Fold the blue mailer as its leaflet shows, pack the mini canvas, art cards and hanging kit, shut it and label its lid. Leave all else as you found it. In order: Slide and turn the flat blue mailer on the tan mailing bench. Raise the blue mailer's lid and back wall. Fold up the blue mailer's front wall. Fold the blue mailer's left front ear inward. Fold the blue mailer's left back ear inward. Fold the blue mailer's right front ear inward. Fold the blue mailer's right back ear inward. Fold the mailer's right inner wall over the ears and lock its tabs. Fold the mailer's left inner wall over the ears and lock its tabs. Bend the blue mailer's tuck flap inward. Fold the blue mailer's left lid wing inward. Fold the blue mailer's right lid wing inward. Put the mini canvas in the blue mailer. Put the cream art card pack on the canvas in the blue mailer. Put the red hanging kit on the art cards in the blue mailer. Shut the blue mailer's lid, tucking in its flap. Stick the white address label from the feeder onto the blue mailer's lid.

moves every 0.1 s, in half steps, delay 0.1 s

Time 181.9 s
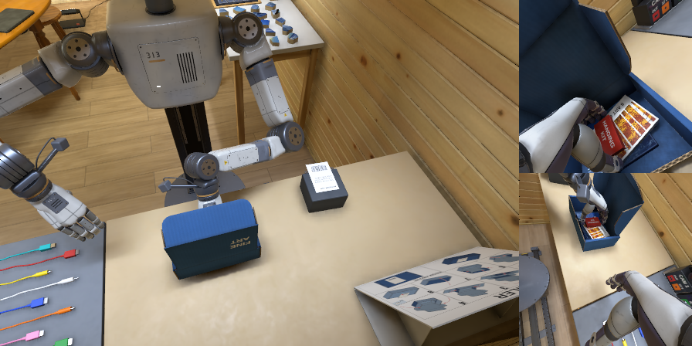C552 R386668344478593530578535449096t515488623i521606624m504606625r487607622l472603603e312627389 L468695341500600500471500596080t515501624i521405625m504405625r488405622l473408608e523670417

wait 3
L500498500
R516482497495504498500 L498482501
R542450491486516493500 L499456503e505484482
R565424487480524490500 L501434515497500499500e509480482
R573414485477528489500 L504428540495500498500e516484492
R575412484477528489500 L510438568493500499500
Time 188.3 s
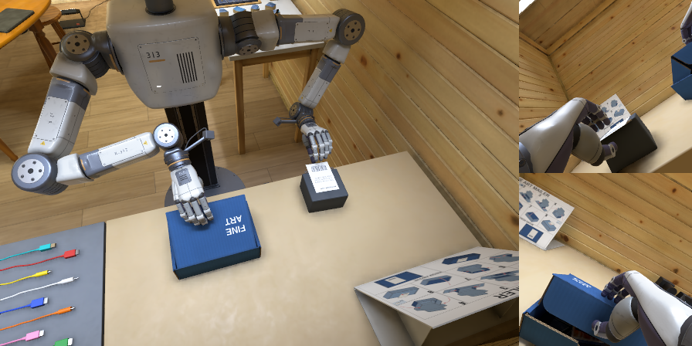C552 R466675350530590470527461412044t515515624i521573625m504576625r487575621l472572609e366648359 L549687410518550415489587549032t515477624i521430625m504429625r488429622l472427609e571616491

R501516506503506516500t500498500m500501500r500501500l500501500
R502504504511506523500t500497500i500504500m500503500r500503500l500504500
R502500504514508524500t500496500i500505500m500504500r500505500l500506500
R503500505516508524500i500509500m500506500r500507500l500512500
R503500505517508523500t500497500i500510500m499506500r500507500l500512500
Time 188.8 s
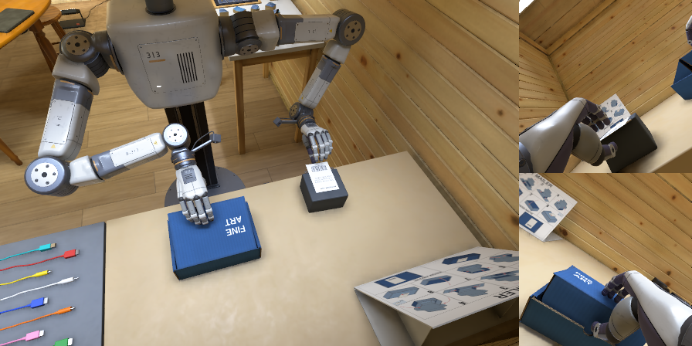C552 R466679353519592467527463411052t515512624i521577625m505580625r487578621l472576609e372650360 L549687410518550415489587549032t515477624i521430625m504429625r488429622l472427609e571616491

R501504506525504519500t500493500i500515500m499511500r500509500l501512499
R498510510532502516500t500496500m499508500r500506500l501506500
R496516511540500514500t500495500i499510500m500508500r500506500e505498497
R497522508539500512500i499502500r500503500l500501500e502500499
R497528504531500510500i500497500m500501500l500502499e499504503
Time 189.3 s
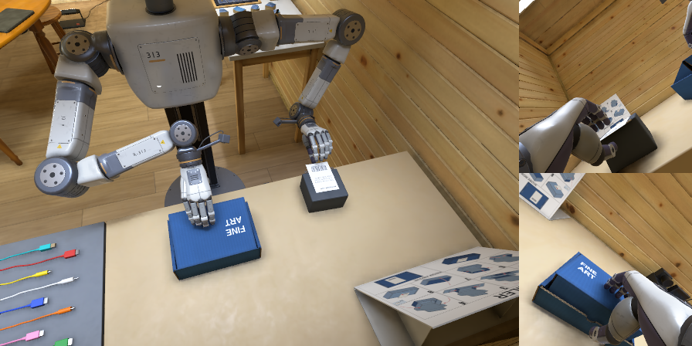C552 R465680356503599489528488405075t515505624i521595625m504595625r487589622l472591609e378649359 L549687410518550415489587549032t515477624i521430625m504429625r488429622l472427609e571616491

R499532503520500506500i500495501m500499501e498510505
R499522503m500497501
Ri500498500m500495501
Rm500494501
R500504500m500493501
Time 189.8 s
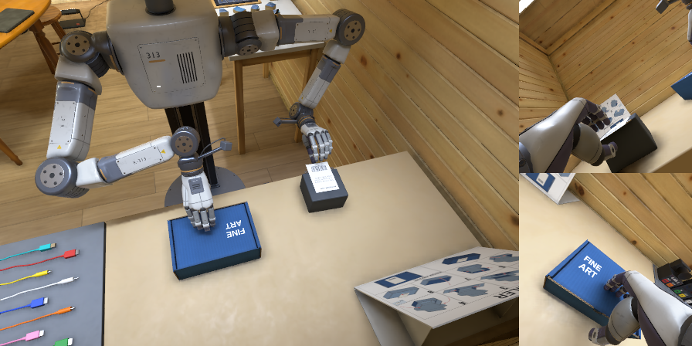C552 R464685357498600504529504404076t515503624i521591626m504597625r487591622l473590609e378650359 L549687410518550415489587549032t515477624i521430625m504429625r488429622l472427609e571616491

Rm500492500
Rm500492500
Rm500493500
R496488497502498499500 L500500496
R494460492500492500500 L502500486
R490444483499482498500m500500501 L505500478
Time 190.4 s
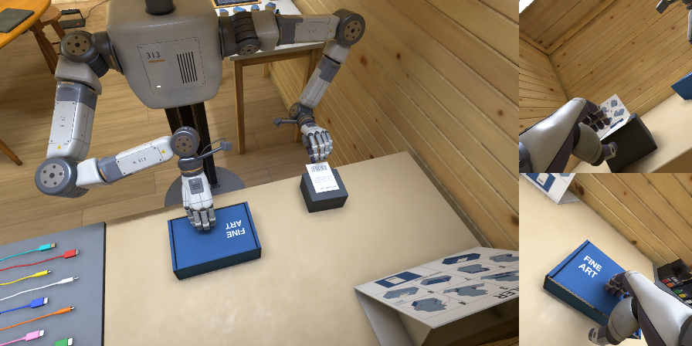C552 R464685357498600505529505404072t515503624i521591625m504589625r487591622l473590609e378650359 L549687410518550415489587549032t515477624i521430625m504429625r488429622l472427609e571616491

R487456477499470498500m500503500 L504500476
R481474474497464499500 L502500481t500495500i500503500m500505500r500505500l500505500
R479484470496460497500
R479486470498460496500 L501500497t500495500i500504500m500505500r500505500l500505500
R478486468499460498500 Lt500496500i500503500m500505500r500505500l500505500
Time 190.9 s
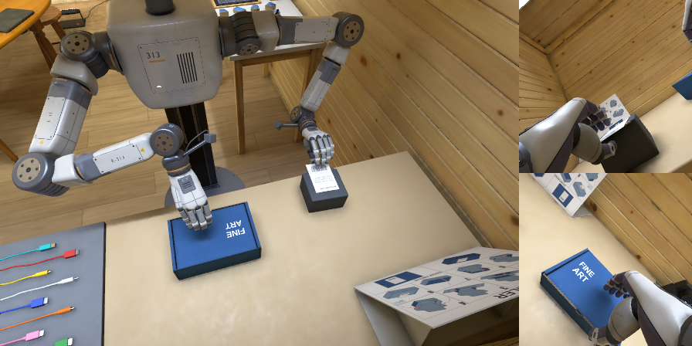C552 R461675351499600502551503414073t515503624i521591625m504590625r487591622l473590609e368643357 L550687405518550415489587549025t515473624i521432625m504433625r488433622l472431609e571617491

R478486468497460499500e444472504 Lt500496500i500504500m500505500r500505500l500505500
R476488469497460499500e445472506 Lt500496500i500504500m500505500r500505500l500505500
R473490471499460498500e449474509 Lt500496500i500504500m500505500r500505500l500505500
R466490470499462498500 Lt500496500i500504500m500505500r500505500l500505500
R451492468501462502500 Lt500496500i500504500m500505500r500506500l500505500
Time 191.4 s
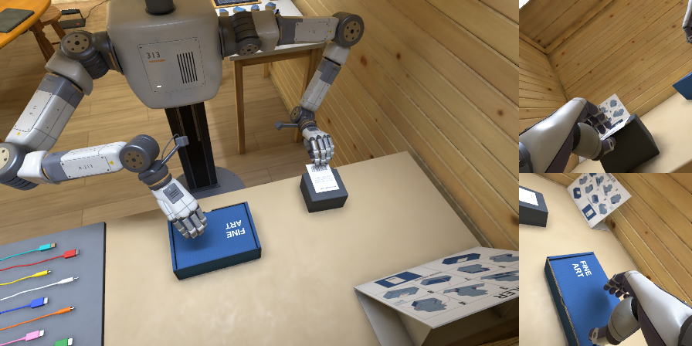C552 R455672344499600501578501437073t515503624i521591625m504591625r487591622l473590609e354637359 L550687405518550415489587549013t515467624i521438625m504441625r488440622l472438609e571617491

R432496468504462505500 Lt500496500i500504500m500505500r500506500l500505500
R420500467507462505500 Lt500495500i500504500m500505500r500505500l501505500
R415502465508462507500 Lt500495500i500504500m500504500
R419502465506460508500 Lt500495500i500504501m500500499
R420502463506460508500 Lt500499499i500504500m500500499l500501500
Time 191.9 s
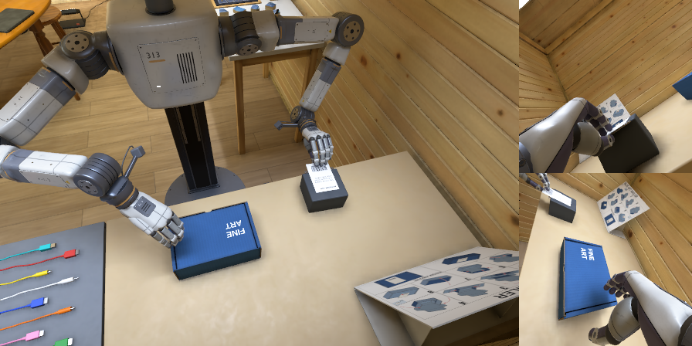C552 R438671336495600503594506466073t515503624i521591625m504591625r487591622l473590609e339632364 L550687405518550415490587549002t515463625i521444625m504447626r488448622l473446609e571617491

R425502463506460508500 Lt500496499i500502500m500503499l500504500
R425504463507462510500 Lt501490497i500503498m500505499r500502499
R426504462507460510500 Lt502483494i500505497m501506498r500503499
R430504460507460510500 Lt502480492i499508496m501507497
R448504470505470506500 Lt502482493r501504498
